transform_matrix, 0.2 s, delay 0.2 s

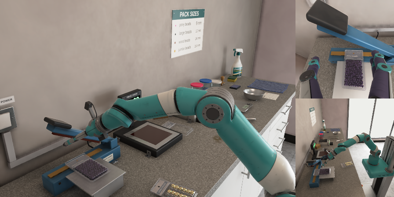R 678 160 215, 81 9 -58, 8 -100 -5, 106, tips 0 -62 122, 10 62 123, -10 62 123. Camera 17 624 645, 58 -73 -35, -78 -62 0
matrix: 0.583 0.077 0.809 0.678 0.001 -0.996 0.094 0.160 0.813 -0.054 -0.580 0.215; gripper: 0.106; thumb: 0.000 -0.062 0.122; index: 0.010 0.062 0.123; middle: -0.010 0.062 0.123

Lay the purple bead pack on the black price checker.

matrix: 0.655 0.045 0.754 0.678 0.058 -0.998 0.010 0.142 0.753 0.037 -0.657 0.137; thumb: 0.000 -0.063 0.122; index: 0.010 0.063 0.123
